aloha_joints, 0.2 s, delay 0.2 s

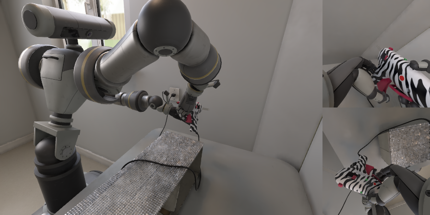R joints 71 129 -66 130 -45 52 -40, 403 -396 252, 70 56 -44, -51 -3 -86, 34, tips 14 14 104, 18 62 105, 3 61 105, -11 55 101, -23 59 92. L joints 77 -14 -86 80 40 -23 111, 426 -421 180, -54 -83 -16, -83 49 28, 62, tips 13 1 105, 18 -73 105, 3 -74 105, -10 -73 102, -22 -68 93. Torso joints 170. Camera -242 -615 516, 82 43 -38, 47 -88 1
[1.338, -0.252, -1.505, 1.393, 0.693, -0.410, 1.929, 0.77, 0.013, 0.001, 0.105, 0.018, -0.073, 0.105, 0.003, -0.074, 0.105, -0.010, -0.073, 0.102, -0.022, -0.068, 0.093, 1.236, 2.250, -1.155, 2.271, -0.790, 0.903, -0.701, 0.43, 0.014, 0.014, 0.104, 0.018, 0.062, 0.105, 0.003, 0.061, 0.105, -0.011, 0.055, 0.101, -0.023, 0.059, 0.092, 0.170]

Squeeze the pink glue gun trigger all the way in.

[1.338, -0.252, -1.506, 1.393, 0.693, -0.409, 1.929, 0.65, 0.013, -0.008, 0.105, 0.018, -0.067, 0.105, 0.003, -0.070, 0.105, -0.010, -0.067, 0.102, -0.024, -0.068, 0.091, 1.236, 2.252, -1.154, 2.273, -0.791, 0.902, -0.701, 0.24, 0.012, 0.045, 0.094, 0.018, 0.048, 0.101, 0.004, 0.048, 0.101, -0.010, 0.053, 0.100, -0.023, 0.060, 0.091, 0.170]
